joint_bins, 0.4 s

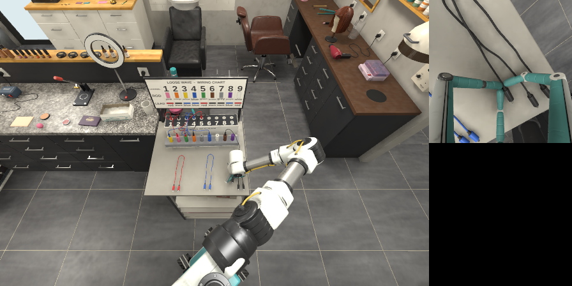R joints 36 88 -86 124 55 -52 -111, 297 -454 860, 0 0 -100, -94 35 0, 7, tips 0 -2 167, 12 8 168, -12 6 168. Torso joints 533. Base. Head -42 57. Camera 24 -58 2044, 40 -35 -85, -66 -75 0

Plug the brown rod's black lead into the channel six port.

128 128 128 128 128 128 128 0 128 132 125 122 124 125 135 125 125 128 128 128 128 128 128
